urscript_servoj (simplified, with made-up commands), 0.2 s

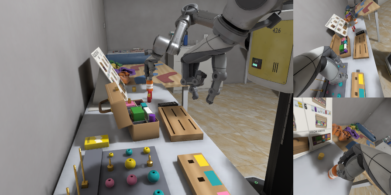R joints 93 91 -116 134 55 -86 142, 510 -476 85, 3 -2 -100, 27 -96 3, 17, tips 16 33 134, 26 65 136, 7 66 134, -11 47 60. L joints 114 97 -109 132 115 -41 -14, 504 288 204, 0 0 -100, -50 87 0, 13, tips 15 -30 134, 16 -71 136, 7 -47 79, -11 -43 71. Torso joints 627. Base. Camera 698 730 354, -13 -94 -31, -99 15 -3
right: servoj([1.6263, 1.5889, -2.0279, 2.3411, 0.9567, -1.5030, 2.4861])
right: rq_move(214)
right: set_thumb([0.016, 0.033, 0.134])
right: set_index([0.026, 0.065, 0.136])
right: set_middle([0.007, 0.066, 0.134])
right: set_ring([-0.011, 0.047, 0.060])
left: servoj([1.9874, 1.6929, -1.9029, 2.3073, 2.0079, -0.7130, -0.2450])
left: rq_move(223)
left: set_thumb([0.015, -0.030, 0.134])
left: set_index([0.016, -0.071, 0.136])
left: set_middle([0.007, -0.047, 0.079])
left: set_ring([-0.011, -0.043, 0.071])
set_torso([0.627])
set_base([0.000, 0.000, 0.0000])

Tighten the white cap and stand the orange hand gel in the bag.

right: servoj([1.6536, 1.5278, -2.0369, 2.3016, 1.0787, -1.5723, 2.6328])
right: rq_move(251)
right: set_thumb([0.017, 0.061, 0.124])
right: set_index([0.023, 0.049, 0.130])
right: set_middle([0.007, 0.056, 0.130])
right: set_ring([-0.011, 0.046, 0.061])
left: servoj([1.9900, 1.6925, -1.9008, 2.3057, 2.0121, -0.7165, -0.2452])
left: set_index([0.016, -0.072, 0.135])
left: set_middle([0.007, -0.047, 0.080])
set_torso([0.626])
set_base([0.000, 0.000, -0.0003])
